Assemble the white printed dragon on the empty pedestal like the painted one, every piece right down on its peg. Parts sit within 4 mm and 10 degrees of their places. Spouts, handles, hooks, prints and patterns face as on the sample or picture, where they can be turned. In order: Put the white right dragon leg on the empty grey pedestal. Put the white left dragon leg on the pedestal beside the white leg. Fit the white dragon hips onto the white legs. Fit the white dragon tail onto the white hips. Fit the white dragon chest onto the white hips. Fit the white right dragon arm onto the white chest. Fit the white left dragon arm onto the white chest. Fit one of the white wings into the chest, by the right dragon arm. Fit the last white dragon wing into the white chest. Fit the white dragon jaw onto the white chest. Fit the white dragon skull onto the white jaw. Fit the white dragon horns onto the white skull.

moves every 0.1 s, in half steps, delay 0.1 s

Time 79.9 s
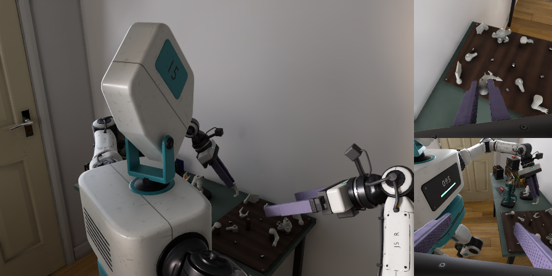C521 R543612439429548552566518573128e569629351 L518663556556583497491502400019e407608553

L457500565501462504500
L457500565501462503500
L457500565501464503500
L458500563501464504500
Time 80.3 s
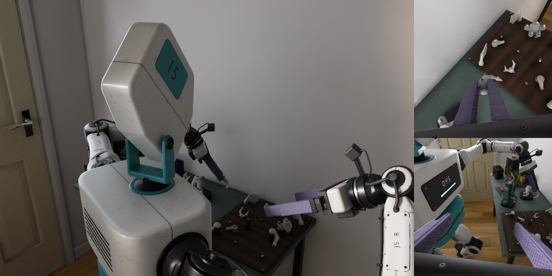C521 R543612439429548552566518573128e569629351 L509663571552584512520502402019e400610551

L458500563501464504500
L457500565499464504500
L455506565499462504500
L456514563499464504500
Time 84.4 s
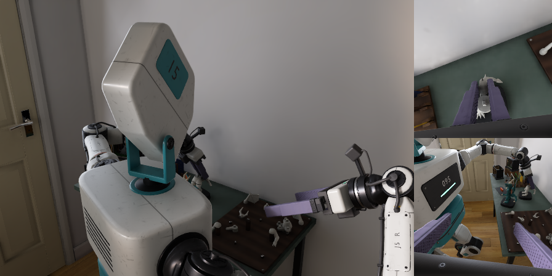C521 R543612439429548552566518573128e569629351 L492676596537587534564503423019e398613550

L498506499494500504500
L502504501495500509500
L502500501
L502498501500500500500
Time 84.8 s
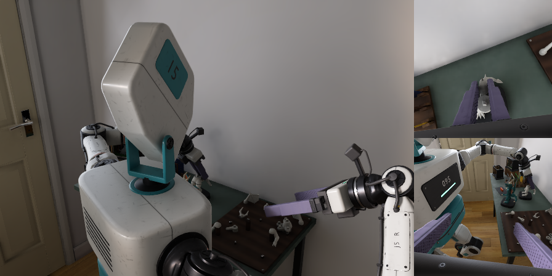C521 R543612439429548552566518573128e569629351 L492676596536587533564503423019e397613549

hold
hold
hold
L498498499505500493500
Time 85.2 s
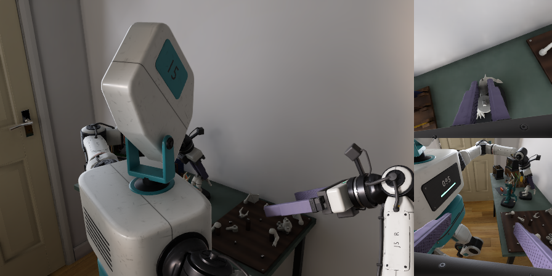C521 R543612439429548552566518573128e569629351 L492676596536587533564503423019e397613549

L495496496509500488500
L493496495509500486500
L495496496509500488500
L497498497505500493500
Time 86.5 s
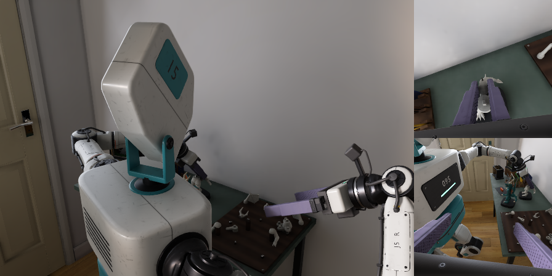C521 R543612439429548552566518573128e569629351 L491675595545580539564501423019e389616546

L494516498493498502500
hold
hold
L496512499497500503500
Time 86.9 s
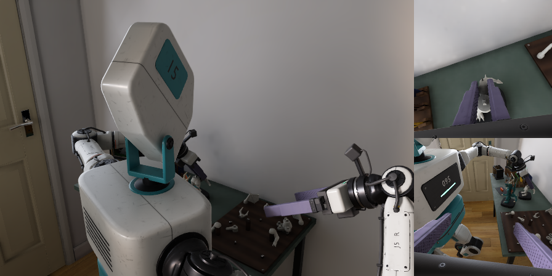C521 R543612439429548552566518573128e569629351 L491676595545581537565499424019e390616546

hold
hold
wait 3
L496510499500500500500
L497508501502500501500
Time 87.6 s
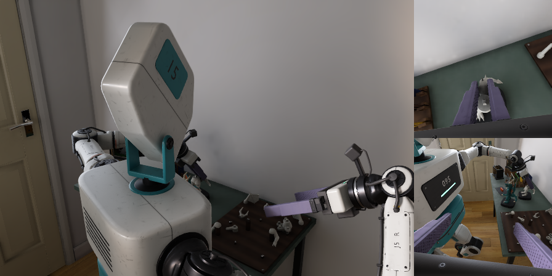C521 R543612439429548552566518573128e569629351 L491676595545581537565499424019e390616546

L499504502502500501500
L499500502
L499500502500500500500
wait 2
L498500499
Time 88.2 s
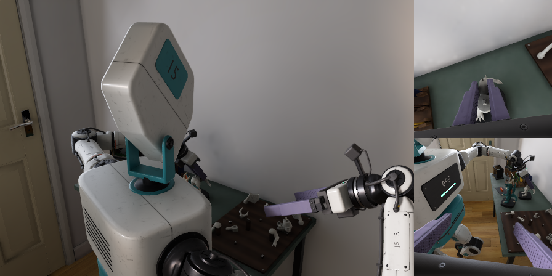C521 R543612439429548552566518573128e569629351 L491676595545581538565500424019e389616546

L496498499499500497500
L497498497
L497498497499500497500
hold
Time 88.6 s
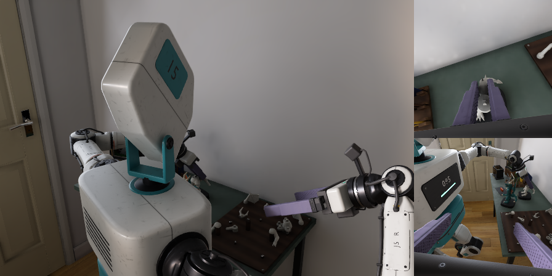C521 R543612439429548552566518573128e569629351 L490676595546580537565499424019e388617545

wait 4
L501498498
hold
hold
L501498498501500503500
L501496498502500505500
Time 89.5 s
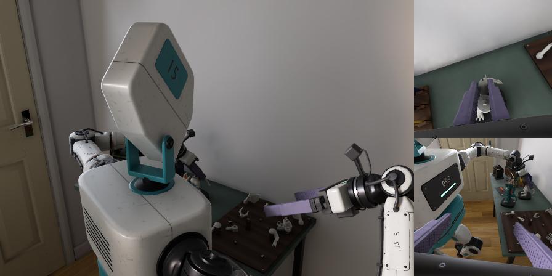C521 R543612439429548552566518573128e569629351 L490675595547580537565498424019e388617545

L501496498504500506500
L501496498502500505500
hold
hold
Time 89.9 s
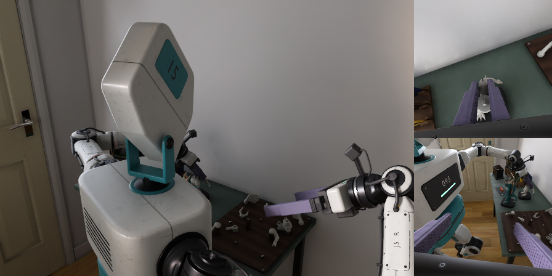C521 R543612439429548552566518573128e569629351 L490675594543581539565502424019e389616545

L500496500502500501529
hold
hold
hold
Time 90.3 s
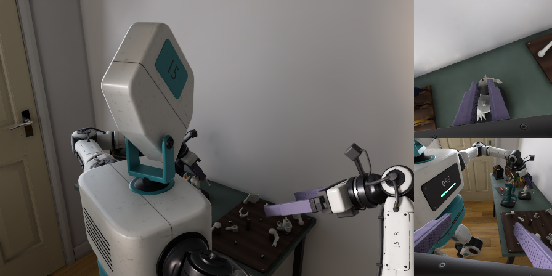C521 R543612439429548552566518573128e569629351 L490675594543581540565503424019e389616546

hold
hold
L498500499
L498486499
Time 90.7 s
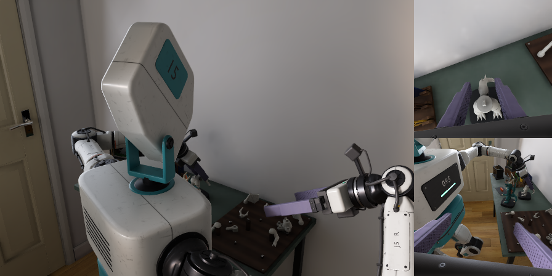C521 R543612439429548552566518573128e569629351 L490675594543581540565503424048e389616546

L501470496500498500500
L516456487500494500500
L533450474500490500500
L556460457500484500500e554470526
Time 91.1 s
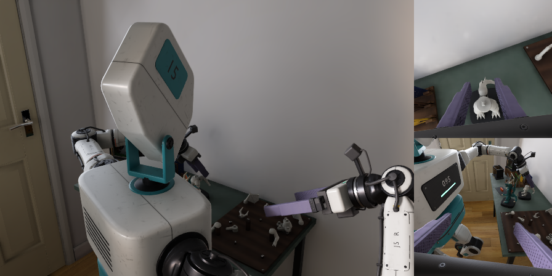C521 R543612439429548552566518573128e569629351 L491669593542581540566503425048e390615546

L572472443498478499500e579454533
L578484437498476499500e597454533
L581494436500476500500e611456528
L582502434500476500500
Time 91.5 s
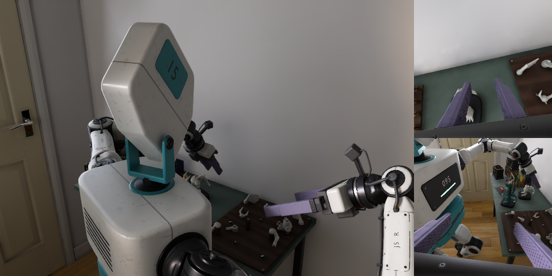C521 R543612439429548552566518573128e569629351 L506662581536581546577502436048e406607553

L582500434498476499500
L582500434498476499500
L581500436499476497500
L582500434499476497500e629480473
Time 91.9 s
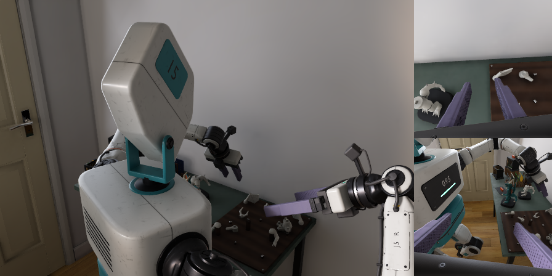C521 R543612439429548552566518573128e569629351 L524662566526582551587502451048e435599555

L582502434500476500500e627482461
L582502434500478500500e622490451
L582502434499478497500e615498442
L582508434499478497500
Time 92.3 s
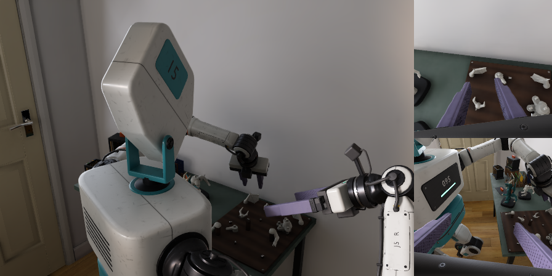C521 R543612439429548552566518573128e569629351 L542662552517582555595502468048e463596546

L581514436501478498500
L578526437501478498500
L575536440501478498500
L557546455501484498500
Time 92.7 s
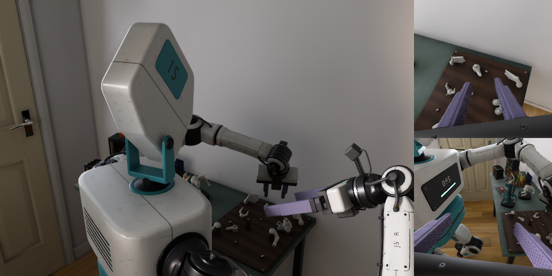C521 R543612439429548552566518573128e570629351 L559665537507582557599501486048e487600529

L538550471501492498500
L519542488501496498500
L507530498
L500516500
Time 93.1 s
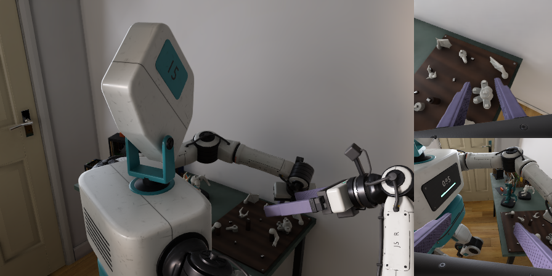C521 R543612439429548552566518573128e570629351 L568675529501582558600501496048e497608515

L500504500
hold
hold
L499512502498502499500
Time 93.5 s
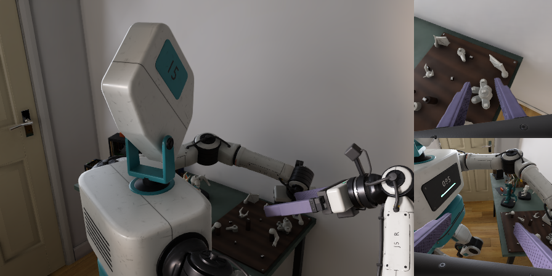C521 R543612439429548552566518573128e569629351 L568678530502582558600501496048e497609516

L499524502
L499530502499502497500
L500528500
L500522500500500500500
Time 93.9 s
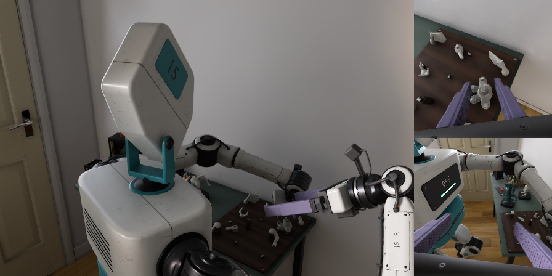C521 R543612439429548552566518573128e569629351 L568683530504582557600499494048e497611517

L500516500
L500508500
hold
hold
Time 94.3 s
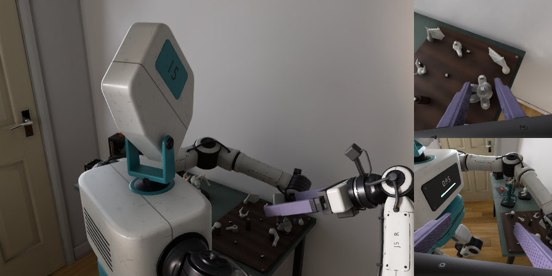C521 R543612439429548552566518573128e569629351 L568685530504582557600500494048e497613517

L500500500500500500460
L500500500500500500460
L500500500500500500460
hold
L500500500500500500460
L500500500500500500474
hold
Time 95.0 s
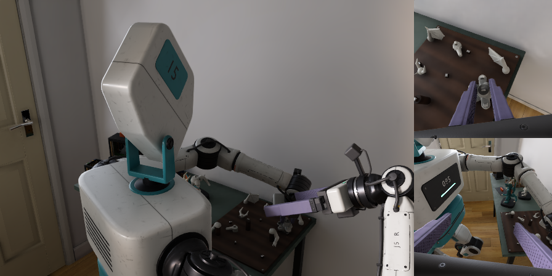C521 R543612439429548552566518573128e569629351 L568685530504582557600500494025e497613517

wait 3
L500494500
L500488500
L500480500
L500474500
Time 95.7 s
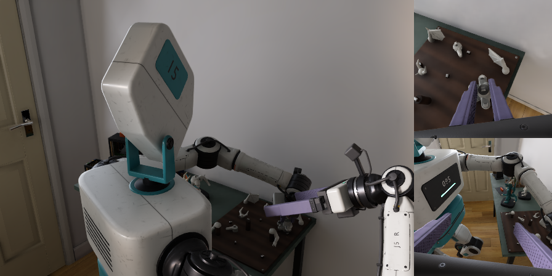C521 R543612439429548552566518573128e569629351 L568684530504582557600500494024e497612517

L500472500
L500476500
L500484500
hold
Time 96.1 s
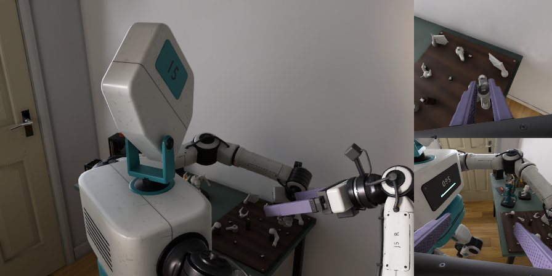C521 R543612439429548552566518573128e569629351 L568679530504582557600500494024e496609517

hold
hold
hold
L499486502
L497468503500504500500
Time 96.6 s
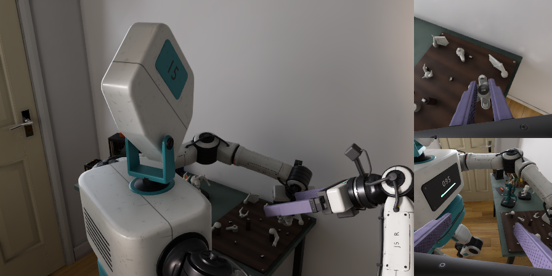C521 R543612439429548552566518573128e569629351 L568678530503582557600500494024e496609517

L486448508500510500500
L476438514500518500500
L466436524498526499500
L459444530498532499500
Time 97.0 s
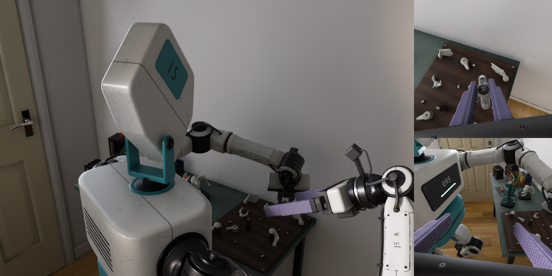C521 R543612439429548552566518573128e569629351 L564666532510582556599499483024e491602523

L457454531500536500500
L456462528500536500500
L456470527500534500500
L457474529500534500500e412486549
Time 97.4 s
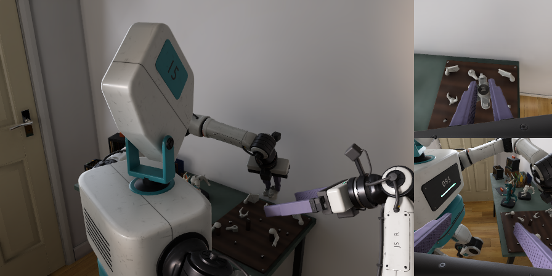C521 R543612439429547552566518573128e569629351 L555656539526582551590498457024e474595539

L457478531498536499500e410494544
L457482531498536499500e405502540
L457486529500534500500
L457486529500534500500
